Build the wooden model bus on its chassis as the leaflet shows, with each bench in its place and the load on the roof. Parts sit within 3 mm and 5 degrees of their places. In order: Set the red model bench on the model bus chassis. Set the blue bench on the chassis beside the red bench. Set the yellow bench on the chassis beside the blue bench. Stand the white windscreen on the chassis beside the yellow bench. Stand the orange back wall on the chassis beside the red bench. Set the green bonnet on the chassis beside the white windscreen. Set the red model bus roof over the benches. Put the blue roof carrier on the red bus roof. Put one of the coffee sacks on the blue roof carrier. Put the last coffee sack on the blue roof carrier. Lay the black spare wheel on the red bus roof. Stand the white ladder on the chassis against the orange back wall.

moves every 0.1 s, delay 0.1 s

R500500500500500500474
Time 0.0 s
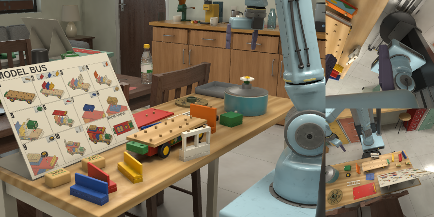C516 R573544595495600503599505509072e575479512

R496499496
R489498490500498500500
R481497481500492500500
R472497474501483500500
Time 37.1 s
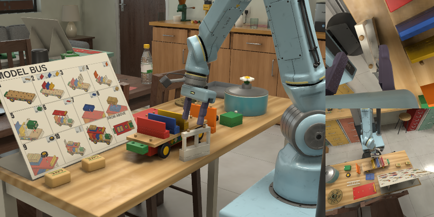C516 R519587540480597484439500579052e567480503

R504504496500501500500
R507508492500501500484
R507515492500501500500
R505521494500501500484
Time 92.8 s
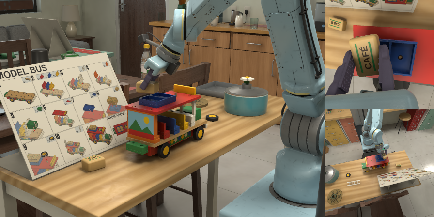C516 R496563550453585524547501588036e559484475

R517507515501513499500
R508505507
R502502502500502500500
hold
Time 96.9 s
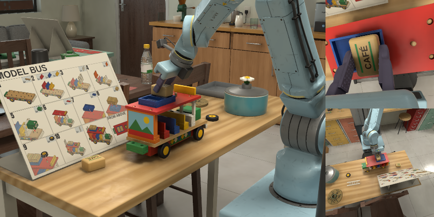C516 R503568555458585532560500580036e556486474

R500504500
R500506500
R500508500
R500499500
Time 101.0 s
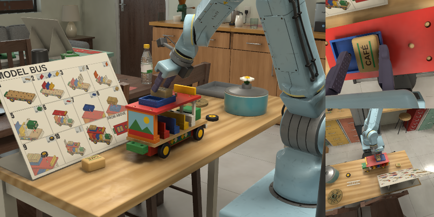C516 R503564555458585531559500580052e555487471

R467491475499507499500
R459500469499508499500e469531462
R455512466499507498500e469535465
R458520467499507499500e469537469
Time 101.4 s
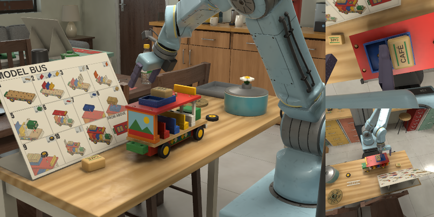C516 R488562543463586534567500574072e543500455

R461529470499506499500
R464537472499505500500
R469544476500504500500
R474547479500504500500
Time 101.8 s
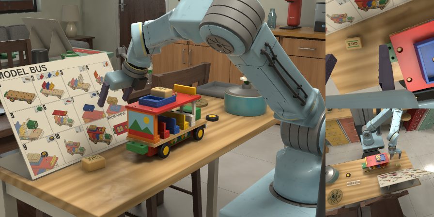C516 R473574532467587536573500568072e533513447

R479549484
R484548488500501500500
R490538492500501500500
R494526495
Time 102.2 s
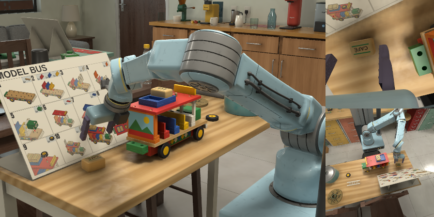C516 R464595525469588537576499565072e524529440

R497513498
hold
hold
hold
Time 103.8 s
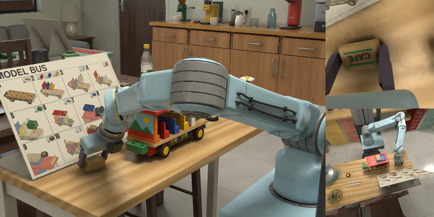C516 R460611521469587537576500565059e519539438

R500500500500500500460
R500500500500500500490
R500500500500500500490
R500500500500500500490
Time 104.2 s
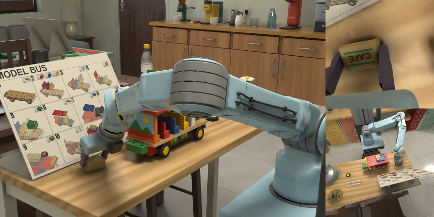C516 R460611521469587537576500565054e519539438

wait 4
R500490500
R501479501500499500500
R502465501500495500500
R503455502500490500500
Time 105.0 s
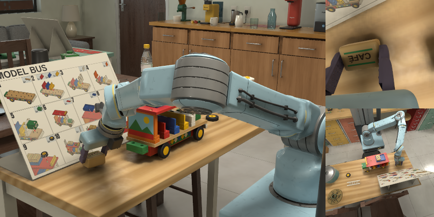C516 R460607521468587537576500565054e520536439

R506449505500483500500
R509448509500476500500
R512454512500471500500
R513462512500469499500
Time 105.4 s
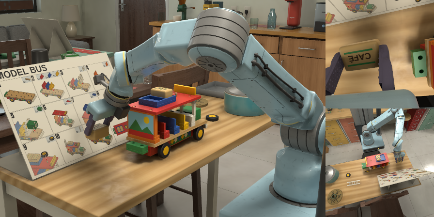C516 R463585523460587528557500582054e530515448

R514470512500469499500
R515474513499468500500
R516479514499468500500
R517483514500468500500
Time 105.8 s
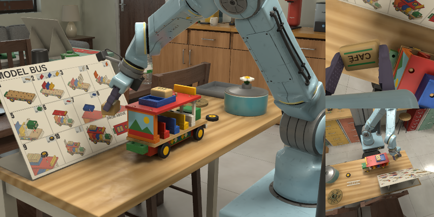C516 R469571529452587506513500599054e543493470

R517487514500468500500
R518489514500469499500
R519492515500468499500
R520495515500469499500
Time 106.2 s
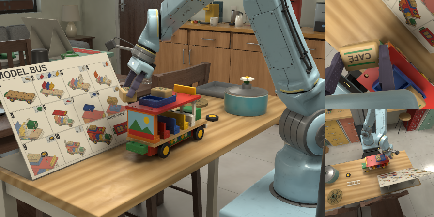C516 R478564536455587481460499592054e551485493

R521499517499469499500
R520503516499471499500
R516506514500479500500
R512507510500488500500
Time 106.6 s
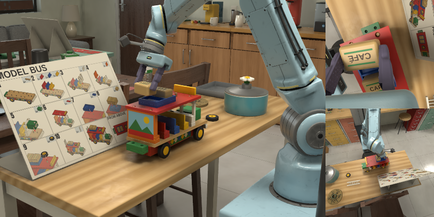C516 R485563542466587464427500569054e550485502

R506505505500495499500
R502502502500498499500
hold
hold
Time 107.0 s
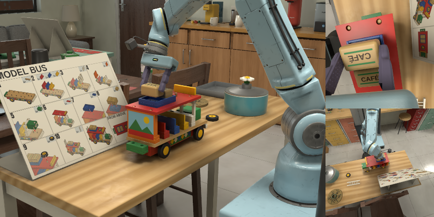C516 R489565545471587461420500560054e548486505

R500501500
R500503500
R500505500500501500500
R500506500
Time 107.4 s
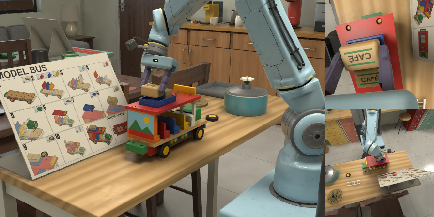C516 R489566545471587461420500560054e548486505

R500506500
R500506501e494504498
R500500500e500500500
hold
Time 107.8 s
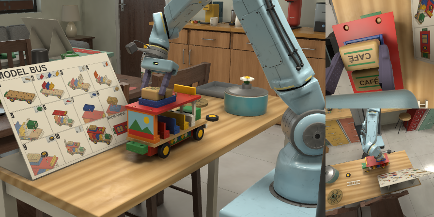C516 R489568545471587461420500560054e547487505

hold
hold
hold
hold
hold
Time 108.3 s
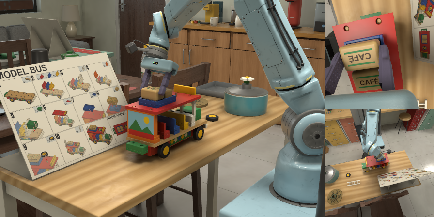C516 R489568545470587461420500560054e547487505

R500499501
hold
R500499500
R500499500
hold
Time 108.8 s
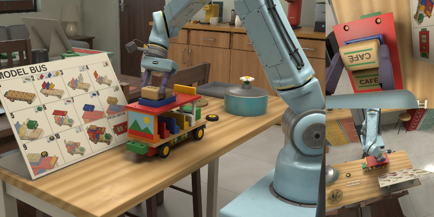C516 R489567545470587461420500560054e548487505

hold
R500502500
R500504500
R500505500
R500505500
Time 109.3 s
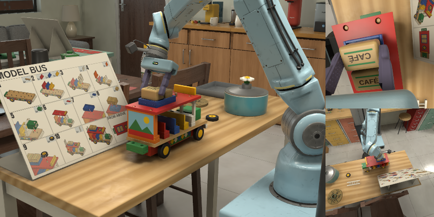C516 R489568545470587461420500560054e547487505

R500505500
R500506500
R500506499
R500500500
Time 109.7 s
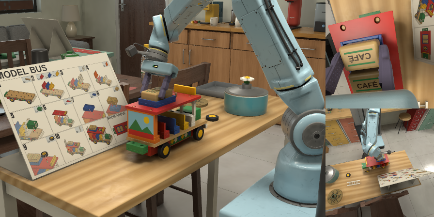C516 R489570545470587461420500560054e546488506

hold
hold
hold
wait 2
R500500499500500500510
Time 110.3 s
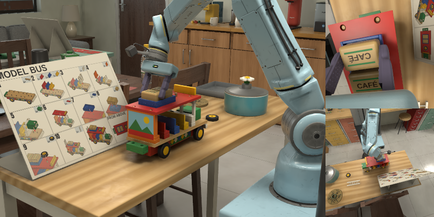C516 R489570545470587461420500560054e546487506

hold
hold
hold
hold
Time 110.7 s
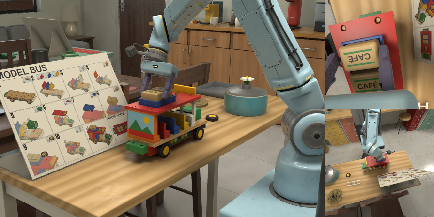C516 R489570545470587461420500560065e546487506

hold
R499499501
R498497502
R498489502
R501480503500501500505
R508477511501507498500
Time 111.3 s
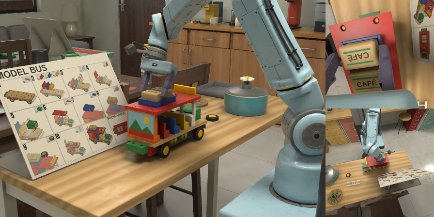C516 R488568545471587461420500560065e547487506

R516480523502515497500
R524485536503520496500
R531491545503524496500
R533498549502524497500
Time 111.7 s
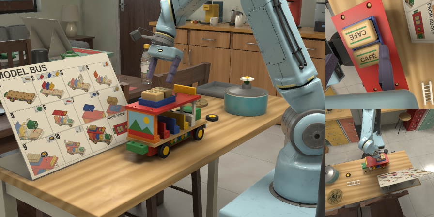C516 R494559555468590469433501574070e553484506

R533501548502523498500e497502510
R533505548502522498500e493505512
R534508548502522499500e491507516
R533512548502521500500
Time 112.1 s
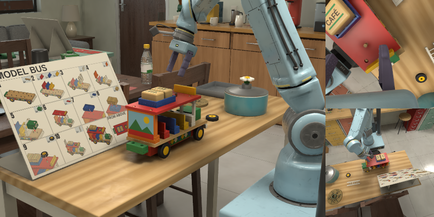C516 R509559576463592484463501593070e552485511

R532514546502520501500
R532517546501520502500
R532520545501519502500
R531523544501518503500
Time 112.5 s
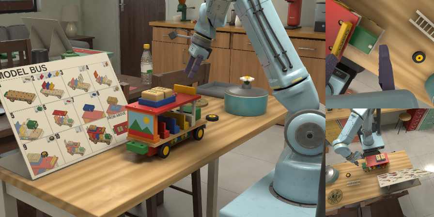C516 R525566599458591500497499600070e546491525

R529526543501517503500
R528530541501515503500e489523539
R527533539500514503500e491526540
R525537536500513504500e495527540
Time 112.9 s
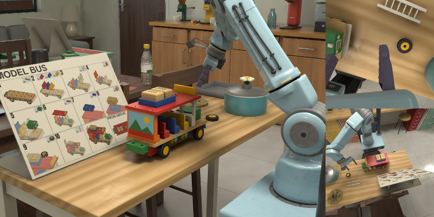C516 R536577616456589510519499598070e543498537

R523540533501511504500
R520542529501509503500
R517543525500507502500
R511534517
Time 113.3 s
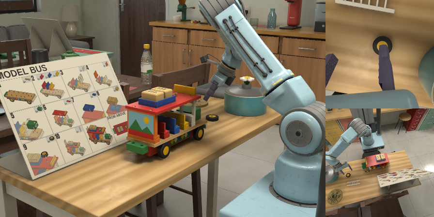C516 R547596632454587518537500593070e542514558

R506523510
R502511504
R500504502
hold
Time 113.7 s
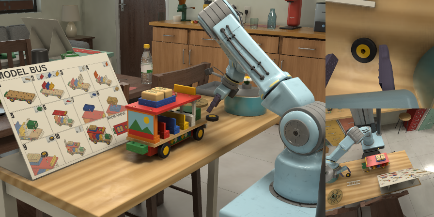C516 R550605636454587519539501592070e543518563

hold
R499503497500501500500
R498508495500501500495
R497514495
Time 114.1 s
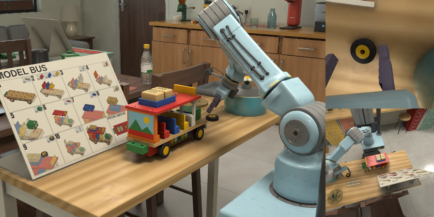C516 R550606635454587519540500592070e542518563

R498518497501500500492
R499516498
R500511499500500500492
R499506498
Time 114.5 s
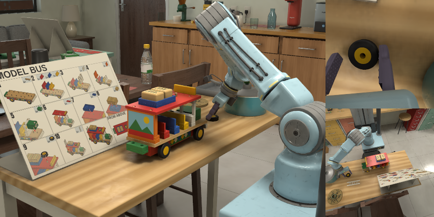C516 R549612634454586520539500592061e541521564

R498502497
Re496502499
hold
hold
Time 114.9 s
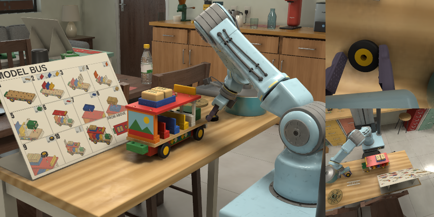C516 R548613633454587520539500592053e540522564

R501500500500500500460
R500500500500500500460
R500500500500500500460
R500500500500500500490
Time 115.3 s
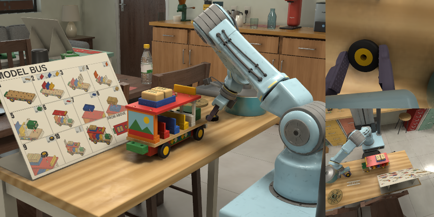C516 R549613633454587520539500592047e540522564

R500500500500500500490
R500500500500500500490
hold
hold
R500491500
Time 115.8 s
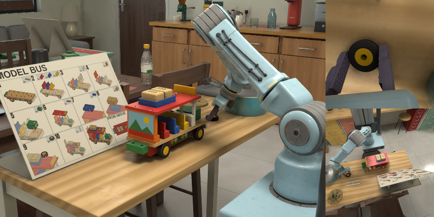C516 R549613633454587520539500592046e540522564

R500480499
R498466496500499500500
R495456492500497500500
R491452485500495500500
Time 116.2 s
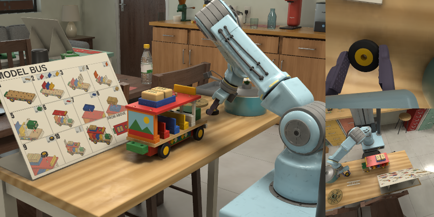C516 R548605632454587520539500592046e541517561

R487451478500494501500
R483456472499493500500
R480460469499492500500e504473462
R477464465500491500500
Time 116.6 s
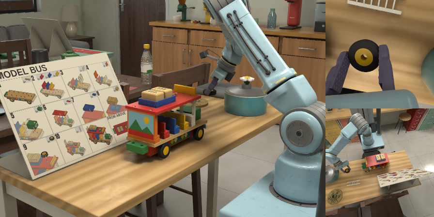C516 R542582622452587515529500596046e545500542

R475467461500491500500
R474471458500490500500
R474476458499490500500
R472480457499490500500
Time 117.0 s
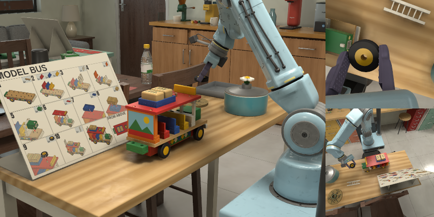C516 R531568604450586508515500599046e550489524

R471484455500489500500
R470489453500489500500e515487466
R471495454499489500500e513490471
R473504457499489500500e509494479
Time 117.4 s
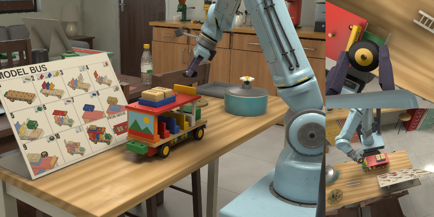C516 R519562584450587500500500600046e557483510

R477512463500489500500
R485517476500493500500
R493517488500497500500
R498511496
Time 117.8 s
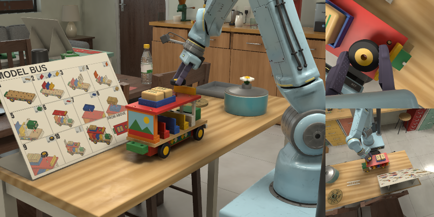C516 R511566571450587494487500599046e557483506

R499504499500499500500
hold
hold
hold
